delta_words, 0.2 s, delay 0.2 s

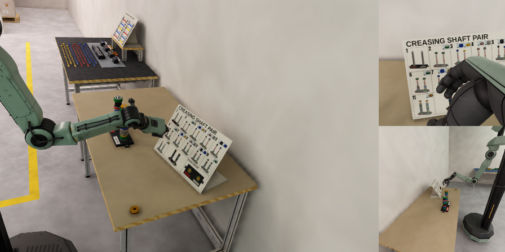R -89 728 1149, -16 79 59, 97 0 26, 53, tips 20 20 149, 31 92 150, 8 92 150, -13 48 79. Base. Camera 947, 7 51 86, 99 -13 0

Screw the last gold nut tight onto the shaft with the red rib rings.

R left 26 down 41 near 102 tipnear 8 cw 19 tipright 1 close 1t500500500m499501500r500500500 B500500500
